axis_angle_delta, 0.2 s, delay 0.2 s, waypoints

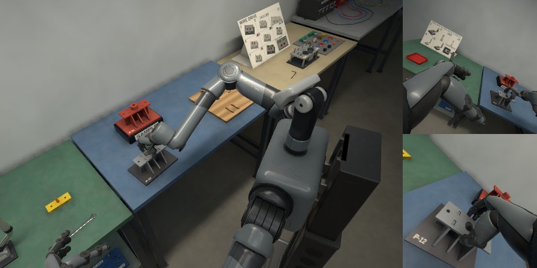R 636 12 78, 5 -5 -100, 97 -25 6, 49, tips 17 13 124, 26 79 125, 6 79 125, -14 43 56. L 460 484 306, 12 -85 -50, -98 -19 9, 96, tips 17 13 122, 29 -106 123, 6 -107 125, -18 -107 121. Base. Camera 49 585 954, 34 -62 -70, -90 -44 -4

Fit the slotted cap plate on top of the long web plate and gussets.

right position: -0.1 0.0 -0.2; rotation: 0.71 -0.53 -0.47 0.1; gripper: 3.5; thumb: 0.3 3.3 -0.9; index: -0.1 -1.6 -0.3; middle: 0.0 -1.7 -0.5; ring: 0.0 0.0 0.0
left position: -0.1 -0.1 0.0; rotation: -0.92 -0.39 0.10 0.6
base: 0.0 0.0 0.0
